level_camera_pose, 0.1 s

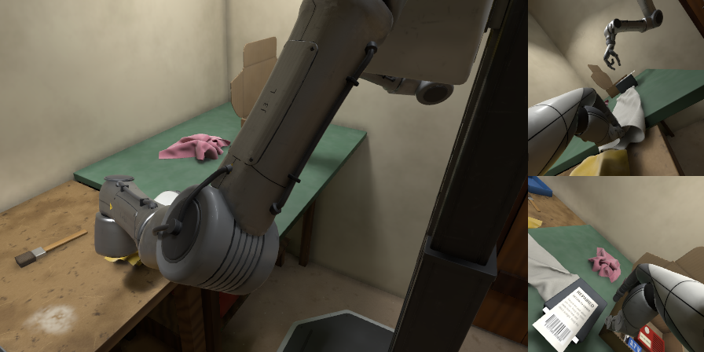R 69 378 1083, 1 100 0, -94 1 33, 17, tips 15 28 134, 17 74 136, 7 47 80, -11 43 71. L -172 534 689, 18 85 50, -29 53 -80, 0, tips 18 -48 134, 17 -60 136, 7 -49 68, -11 -47 60. Base. Camera 1350, 1 50 87, 100 -3 0
R517594521501600500406501533017t500500500i500500500m500500500r500500500 L457634422518585550471553420000t500500500i500500500m500500500r500500500 B500500500

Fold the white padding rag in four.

Lt497515499i500491498m500502507r500503508
